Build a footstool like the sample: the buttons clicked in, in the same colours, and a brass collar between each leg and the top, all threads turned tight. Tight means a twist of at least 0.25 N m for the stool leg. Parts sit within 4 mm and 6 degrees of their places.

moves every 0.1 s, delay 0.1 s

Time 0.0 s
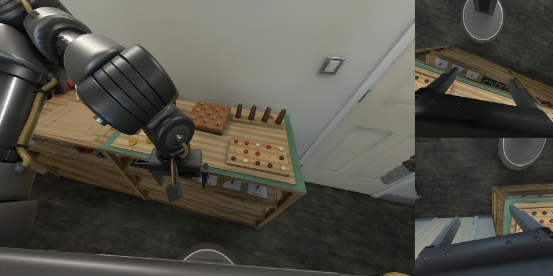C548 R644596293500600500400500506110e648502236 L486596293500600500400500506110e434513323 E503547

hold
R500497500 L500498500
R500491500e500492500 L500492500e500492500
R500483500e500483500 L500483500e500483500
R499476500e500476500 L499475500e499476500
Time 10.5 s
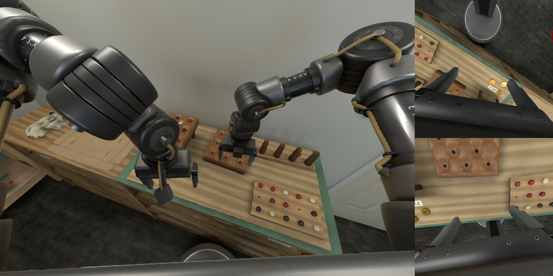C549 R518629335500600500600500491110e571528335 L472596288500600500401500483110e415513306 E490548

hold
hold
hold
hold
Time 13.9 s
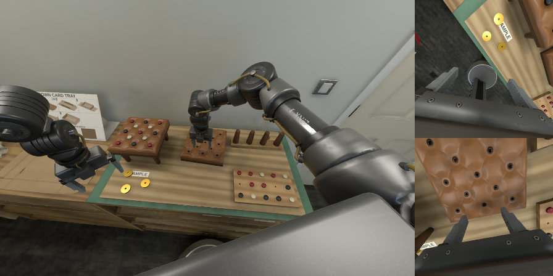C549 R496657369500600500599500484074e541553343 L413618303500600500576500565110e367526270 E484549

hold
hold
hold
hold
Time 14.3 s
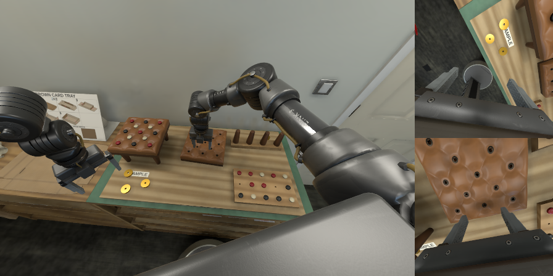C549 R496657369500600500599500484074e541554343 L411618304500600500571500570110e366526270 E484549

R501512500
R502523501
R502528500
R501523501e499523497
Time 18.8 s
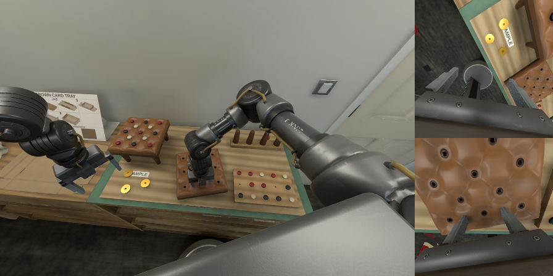C549 R496670321500600503599500516073e541565342 L411619304500600500571500570110e366526270 E484549

hold
R501490495
R504481493
R517478504
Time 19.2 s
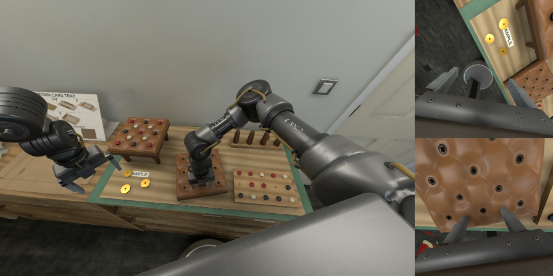C549 R497665319500600501599500517074e542563342 L412618304500600500571500570110e367526270 E484549

R535487511499500500460
R547494520499501500460
R551500522499502500460
R552503523500502500469e552495502
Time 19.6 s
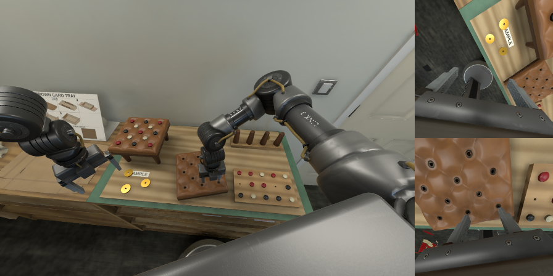C549 R513663326500600500599500516049e560559345 L411618304500600500571500570110e366526270 E484549

R550503522e552492500
R550503522500501500500
R549503521500502500500e555503492
R546502520e553507489
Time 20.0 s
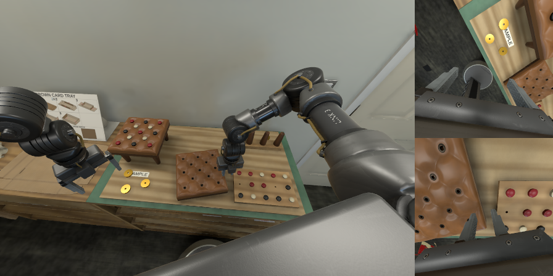C549 R533664335500600500599500514032e582558344 L412619304500600500571500570110e367526270 E484549

R541503517
R531508512500501499500
R518510508
R507509504
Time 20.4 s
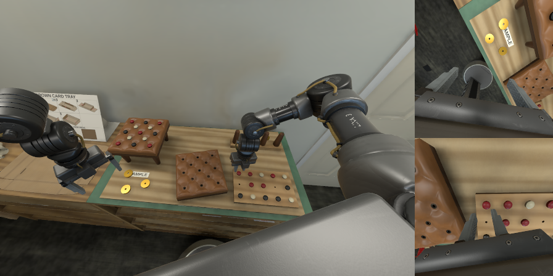C549 R546668340500600500599500512032e594561341 L411619304500600500571500570110e366526270 E484549

hold
R500502500
hold
hold
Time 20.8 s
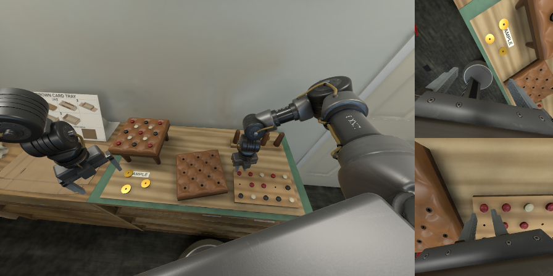C549 R547669340500600500599500513032e595561340 L412619304500600500571500570110e366526270 E484549

hold
hold
R499507500
R500515500
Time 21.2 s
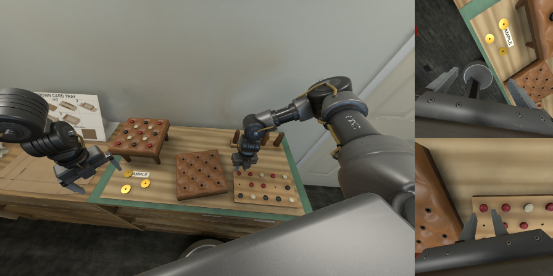C549 R546669341500600500599500512032e594562340 L412619304500600500571500570110e366526270 E484549

R501519500
R501517500500500501500
R500514500
R500510500
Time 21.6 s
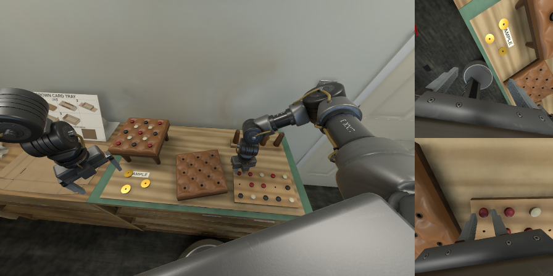C549 R546676340500600500599500512032e594567340 L411619304500600500571500570110e366526270 E484549

hold
hold
hold
R500500500500500500468
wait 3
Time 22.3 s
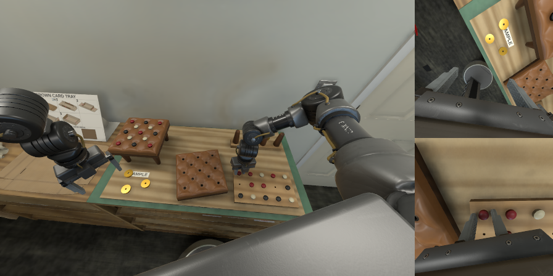C549 R546678341500600500599500512032e593568340 L411619304500600500571500570110e366526270 E484549

hold
hold
hold
hold
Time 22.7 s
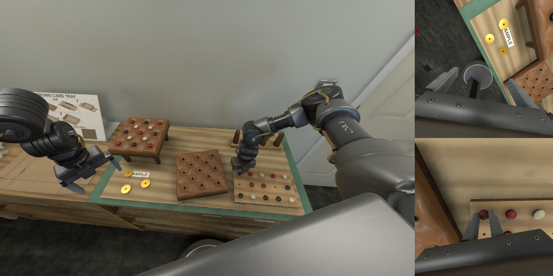C549 R546678341500600500599500512022e593568340 L411619304500600500571500570110e366526270 E484549

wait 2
R499483500
R496467501
R483458504e489470507
R469463506
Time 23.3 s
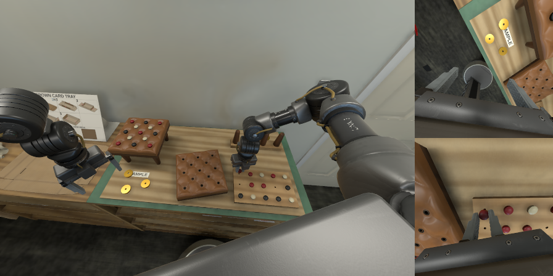C549 R544667341499600500599501512022e593561341 L411619304500600500571500570110e366526270 E484549

R453475510
R445488513
R442498514
R441500514
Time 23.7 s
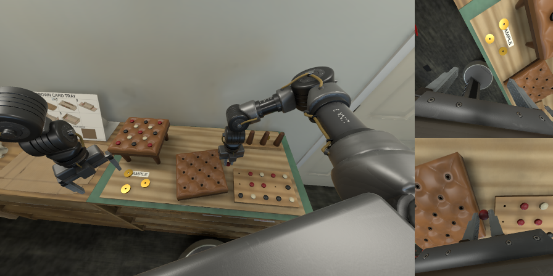C549 R524660346500600500599500512022e575557345 L412619304500600500571500570110e367526270 E484549

R442499513
R442498513
R442498513e443500495
R442499513
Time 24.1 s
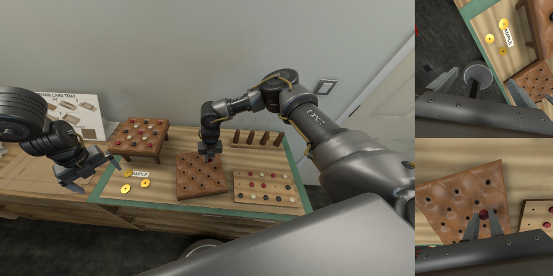C549 R500660351500600499599500512022e552558345 L411618304500600500571500570110e366526270 E484549

R442499514
R442499513
R448499512
R453500511
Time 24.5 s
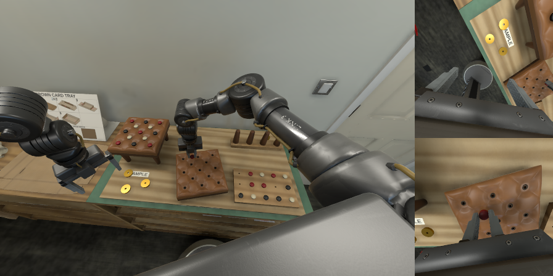C549 R476659357500600499599500512022e528560338 L412618304500600500571500570110e366526270 E484549

R468507508
R482513505
R494512503
R499506502
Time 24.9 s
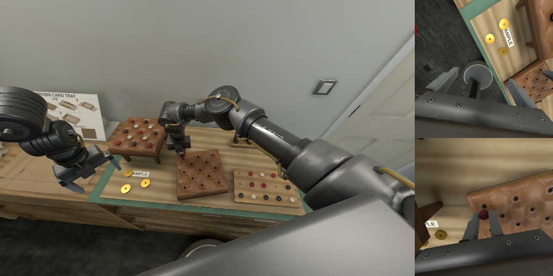C549 R469663359500600500599500512022e517565332 L412618304500600500571500570110e367526270 E484549

R501502500
R501501499
hold
R500500500
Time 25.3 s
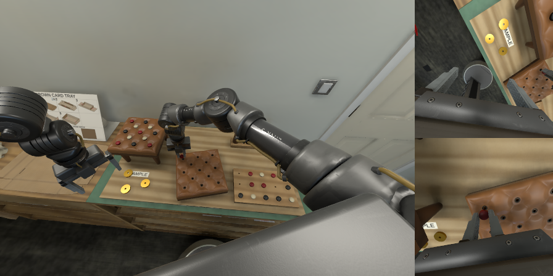C549 R468664359500600500599500512022e516566332 L411618304500600500571500570110e366526270 E484549

hold
hold
hold
R500501500
R500503500
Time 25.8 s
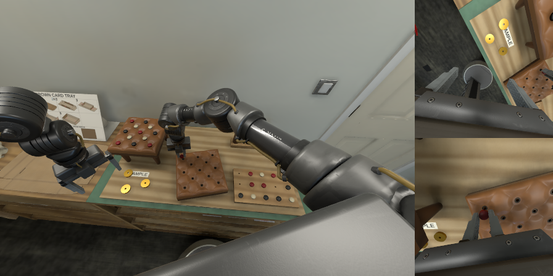C549 R468664359500600500599500512022e516566331 L411618304500600500571500570110e366526270 E484549

R501505500
R501506501
R501506501
R500506500
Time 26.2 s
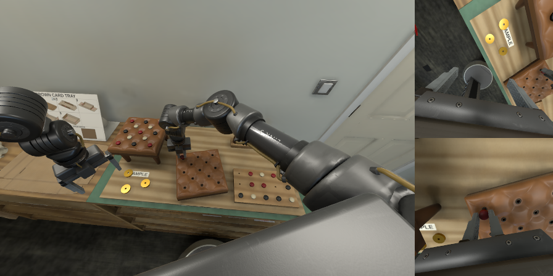C549 R469666359500600500599500512022e516568331 L412618304500600500571500570110e366526270 E484549

R500505499
R500506499
R500508500
R500511500
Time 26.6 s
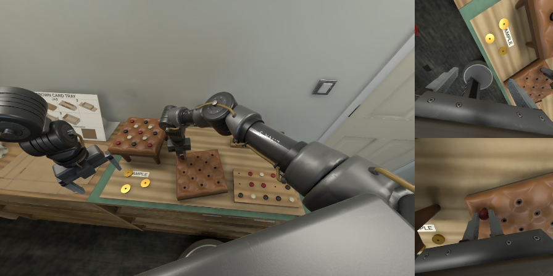C549 R468667360500600500599500512022e515568331 L411618304500600500571500570110e366526271 E484549

R500513500
R500501501
R500500500
hold
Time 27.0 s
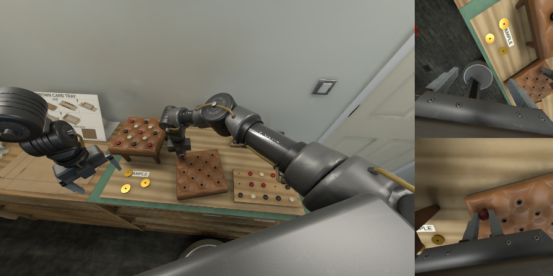C549 R469667359500600500599500512022e515568330 L412619304500600500571500570110e366526270 E484549

hold
hold
hold
R500497499
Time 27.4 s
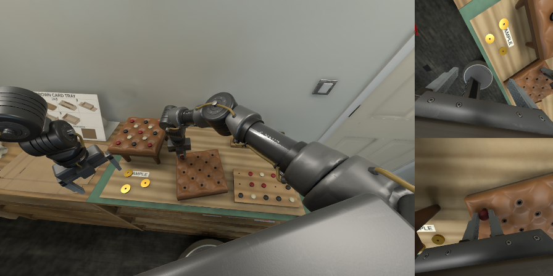C549 R469667359500600500599500512022e515568331 L411618304500600500571500570110e366526270 E484549

R500494500
R500492500
R500493499
R500495499
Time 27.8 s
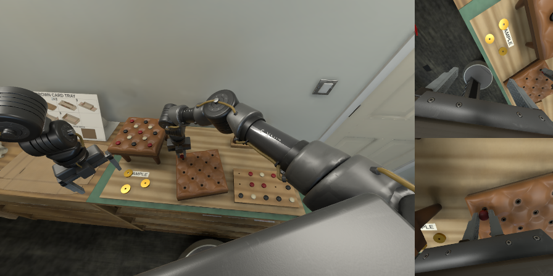C549 R469664359500600500599500512022e516566331 L412618304500600500571500570110e366526270 E484549

hold
hold
hold
R501501500
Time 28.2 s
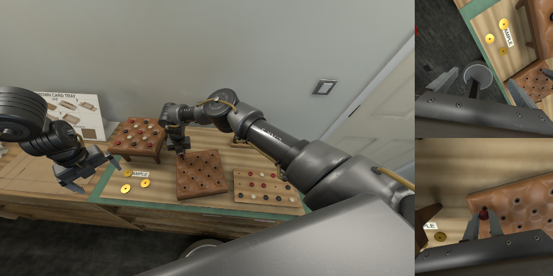C549 R469664359500600500599500512022e516566331 L412618304500600500571500570110e366526270 E484549

R502503501
R503504501
R502505501
R501506501
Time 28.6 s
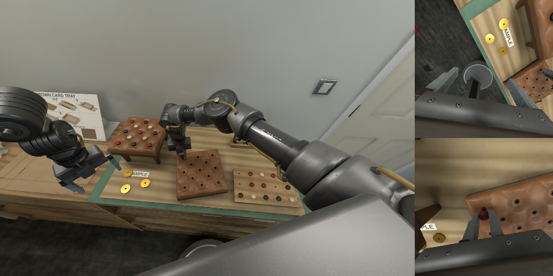C549 R469665360500600500599500512022e517567332 L411618304500600500571500570110e366526270 E484549

R500506500
R500506500
R500505500
R500505500
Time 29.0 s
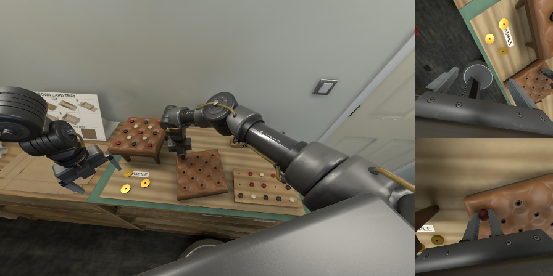C549 R469668360500600500599500512022e516569331 L412618304500600500571500570110e366526270 E484549

R500505500
R500506500
R500506500
R501506499
